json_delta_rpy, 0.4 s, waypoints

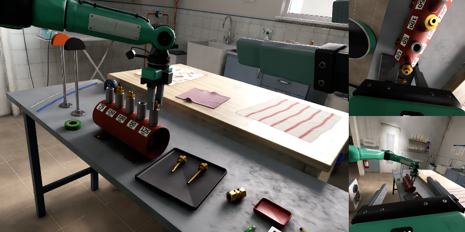R 480 -51 1282, 15 99 -7, 94 -12 33, 110. L 683 462 991, -1 0 -100, 90 44 -1, 39. Camera 247 -172 1291, 58 71 -40, 80 -60 11

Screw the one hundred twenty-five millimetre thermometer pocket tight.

{"right": {"position": {"x": 0.0, "y": 0.1, "z": 0.0}, "rotation": {"roll": 0.1, "pitch": 0.0, "yaw": -0.1}}, "left": {"position": {"x": 0.6, "y": -0.4, "z": 0.3}, "rotation": {"roll": -0.1, "pitch": -0.3, "yaw": -30.0}, "grip": 0.00}}
